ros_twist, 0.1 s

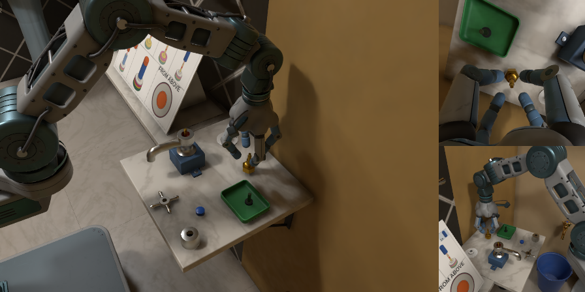R 617 -172 72, 0 0 -100, 25 97 0, 44, tips 0 -32 157, 31 0 157, 0 31 158, -31 0 158. Camera 245 -700 705, 34 63 -69, 88 -47 1

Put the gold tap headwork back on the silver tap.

twist: {linear: {x: 0.000, y: -0.001, z: -0.115}, angular: {x: 0.00, y: 0.00, z: 0.00}}
gripper: {position: 0.042}
thumb: {thumb_x: 0.000, thumb_y: 0.015, thumb_z: -0.008}
index: {index_x: -0.031, index_y: 0.000, index_z: 0.000}
middle: {middle_x: 0.000, middle_y: -0.026, middle_z: 0.000}
ring: {ring_x: 0.023, ring_y: 0.000, ring_z: -0.003}
